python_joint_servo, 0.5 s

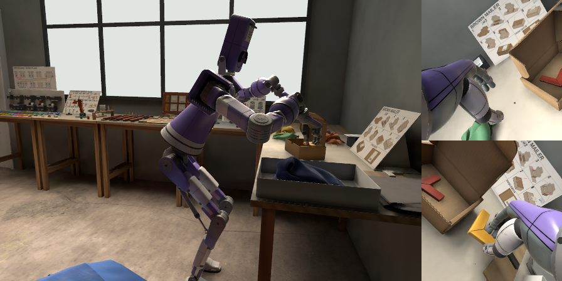R joints 90 39 -56 116 45 -85 31, 538 -97 904, 7 -12 -99, 88 47 0, 19, tips 16 29 125, 23 63 125, 6 62 126, -10 43 56. L joints 73 81 -24 135 67 -80 49, 453 290 1001, 9 0 -100, -100 0 -9, 52, tips 15 -13 124, 23 -80 126, 6 -80 125, -10 -41 66. Torso joints 360. Base. Camera 353 -1458 1165, -21 96 -20, 97 22 2
right.servo_j([1.566, 0.688, -0.970, 2.030, 0.793, -1.481, 0.547])
right.gripper.move(0.019)
right.move_thumb(0.016, 0.029, 0.125)
right.move_index(0.023, 0.063, 0.125)
right.move_middle(0.006, 0.062, 0.126)
right.move_ring(-0.010, 0.043, 0.056)
left.servo_j([1.282, 1.417, -0.422, 2.353, 1.161, -1.392, 0.851])
left.gripper.move(0.052)
left.move_thumb(0.015, -0.013, 0.124)
left.move_index(0.023, -0.080, 0.126)
left.move_middle(0.006, -0.080, 0.125)
left.move_ring(-0.010, -0.041, 0.066)
torso.move(0.360)
base.move(0.000, 0.000, 0.000)

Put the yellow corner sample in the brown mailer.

right.servo_j([1.577, 0.587, -1.010, 2.081, 0.737, -1.578, 0.643])
right.gripper.move(0.004)
right.move_thumb(0.017, 0.048, 0.119)
right.move_index(0.022, 0.053, 0.122)
right.move_middle(0.005, 0.053, 0.122)
left.servo_j([1.281, 1.418, -0.421, 2.353, 1.161, -1.391, 0.851])
